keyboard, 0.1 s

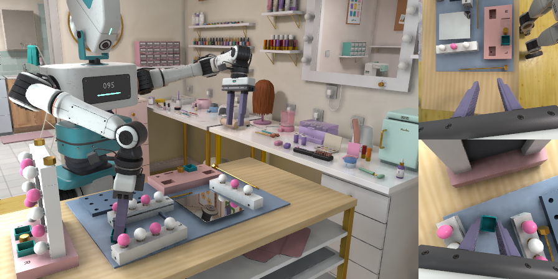R -229 474 829, -17 99 -2, -13 0 99, 38. L 99 297 1327, -8 97 -23, -69 11 72, 47. Base. Camera 503, 0 27 96, 100 -1 0

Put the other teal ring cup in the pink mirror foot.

R> r14 x6
